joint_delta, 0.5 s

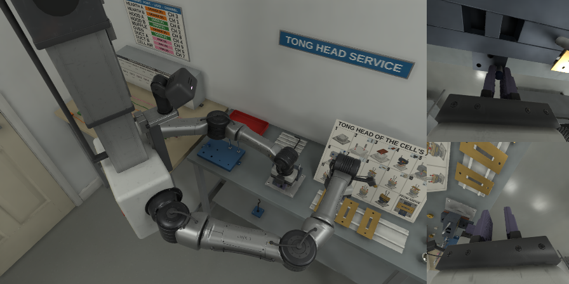R joints 87 50 -78 79 -94 99 53, 604 -374 205, 0 0 -100, -41 -91 0, 26. L joints 80 -13 -88 58 -101 88 -84, 532 -173 85, 0 0 -100, 44 -90 0, 13. Torso joints 329. Base. Camera -13 -735 1215, 27 62 -74, 87 -48 -8

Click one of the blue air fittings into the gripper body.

L501500500501500501500511 B500500500
